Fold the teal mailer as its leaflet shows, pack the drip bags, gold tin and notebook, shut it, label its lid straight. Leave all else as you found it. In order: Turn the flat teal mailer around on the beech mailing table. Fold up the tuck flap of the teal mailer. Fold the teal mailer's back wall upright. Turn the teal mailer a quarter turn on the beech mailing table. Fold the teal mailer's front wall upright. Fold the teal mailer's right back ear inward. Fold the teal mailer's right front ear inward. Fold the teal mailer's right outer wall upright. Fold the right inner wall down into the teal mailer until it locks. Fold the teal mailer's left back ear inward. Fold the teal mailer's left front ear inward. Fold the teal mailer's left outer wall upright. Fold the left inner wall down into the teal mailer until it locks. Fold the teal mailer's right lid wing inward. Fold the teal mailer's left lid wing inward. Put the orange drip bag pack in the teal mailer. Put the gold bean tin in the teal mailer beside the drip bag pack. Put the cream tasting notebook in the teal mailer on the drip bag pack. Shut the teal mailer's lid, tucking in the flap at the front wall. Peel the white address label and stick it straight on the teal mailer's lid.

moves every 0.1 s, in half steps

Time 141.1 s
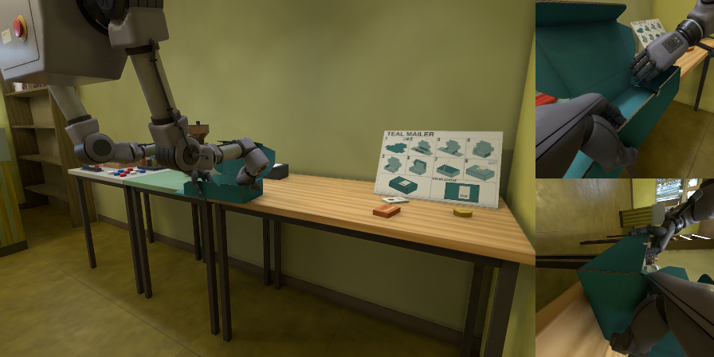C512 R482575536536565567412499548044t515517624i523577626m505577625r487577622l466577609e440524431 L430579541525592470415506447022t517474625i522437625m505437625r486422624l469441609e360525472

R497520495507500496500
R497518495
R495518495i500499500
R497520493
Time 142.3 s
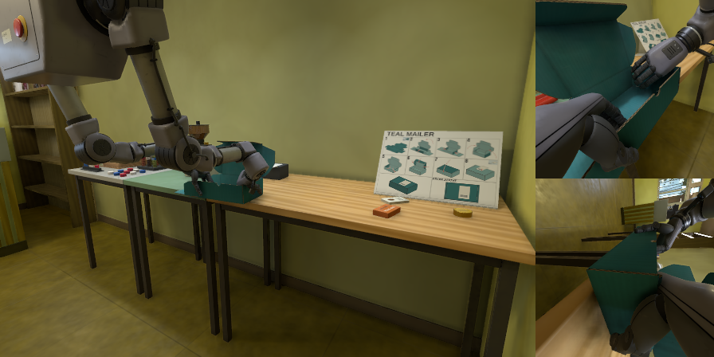C512 R483579536538565566413500550044t515517624i523576626m505577625r487577622l466577609e440524432 L430579541525592470415506447023t517474625i522437625m505437625r487422624l469441609e360525472

hold
hold
R500526492i500499500r500499500l500499500
R500526490m500498500r500498500l500498500
R500524490t500505500i500497500m500499500r500495500l501496500
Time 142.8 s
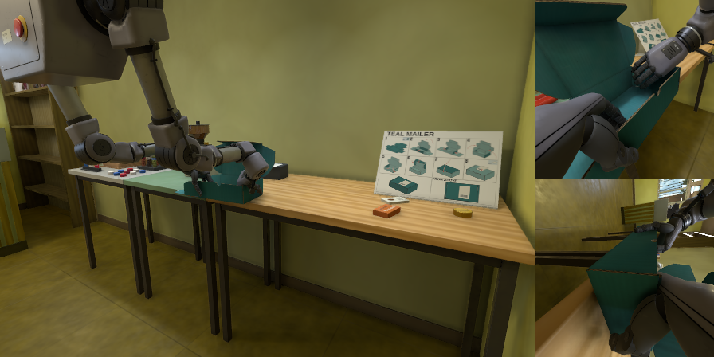C512 R483579536539565565414500551045t516517624i523577626m505576625r487575622l466576609e440524432 L430579541525592470415506447023t517474625i522437625m505437625r487422624l469441609e360525472

R503522488t501517497i499490498m500496499r500494500l501495500 Lt498494499
R503522488t502531492i499483496m500493498
R505520487t503536486i498478494m500490497
R506518485t503528489i499482495
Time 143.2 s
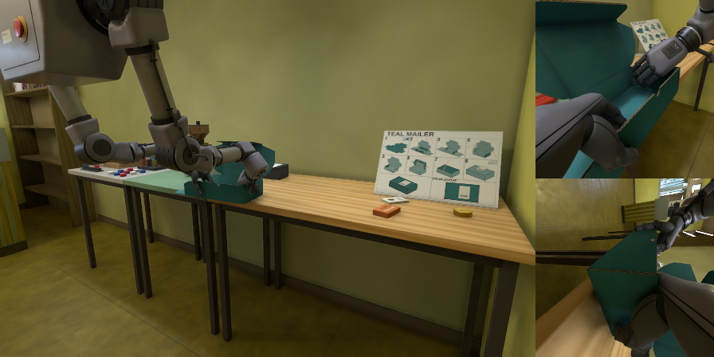C512 R483579536540565565414501552020t516532622i522568624m505568623r487570622l467571609e440524432 L430579541525592470415506447023t517475626i522437625m505437625r487423624l469441609e360525472

R506518485t503530487i498481494m500491498r500497500l501497500
R506516485t503530487i498481494m500493499r501494500l501494500
R506514485t503530486i498480494m500493499r501493500l502493500
R506508485t504531486i498479494m500492499r501494500l501493500
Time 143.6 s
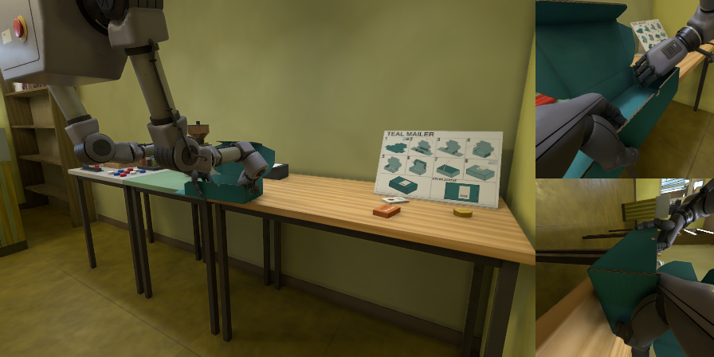C512 R484578536541565564415502553015t516535622i522566624m505564623r488564622l468565609e439524431 L430579540525592470415506447023t517475626i522437625m505437625r487423624l469441609e360525472

R506504485510488502500t504531485m500492498r500495500l501495500
R508500485503488505500t504531485i498478493m500491498
R507496487496488509500t503529486i498479493r500494498l501498500
R506492491487490513500t502524490i498481494m500492498
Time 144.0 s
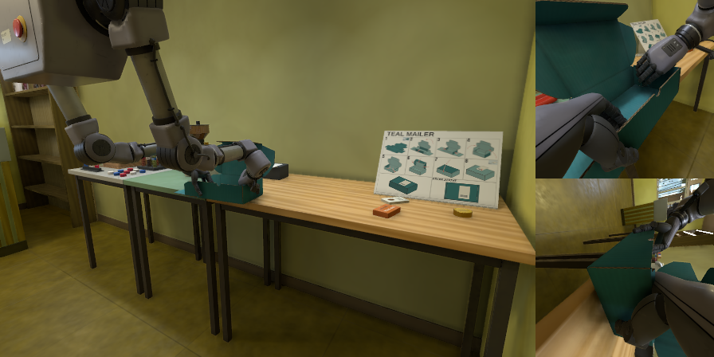C512 R484578534536570562413500550013t516537622i522566626m505564624r488561622l469561609e441524432 L430579540525592470415506447023t516475626i522437625m505437625r487423624l469441609e360525472

R505490495479494518500t502519492i499484495m500493498
R507490497473496518500t501514494i499486495m500494498r500496499
R502494499469498519500t501510497i499490497m500496499r500498499l500498500
R500496498466500521500t500504499i500495499m500498500r500499500
